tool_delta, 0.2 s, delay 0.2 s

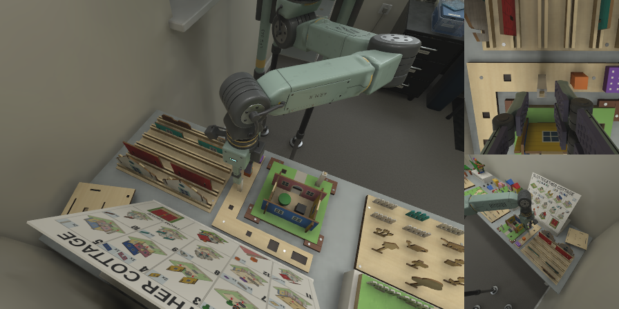R 19 513 286, 0 100 0, 43 0 90, 28. Base. Camera 621, 0 83 55, 100 1 0

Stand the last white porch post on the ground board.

R499500529500501500500 B500500500
